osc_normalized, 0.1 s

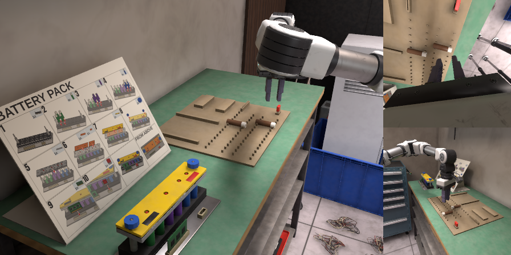R 605 -179 114, 0 0 -100, -92 -39 0, 24. Base. Camera 445 924 557, 33 -83 -45, -93 -37 0

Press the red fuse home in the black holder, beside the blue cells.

[-0.008, -0.155, -0.009, -0.001, 0.000, -0.181, 0.57, 0.000, 0.000, 0.000]
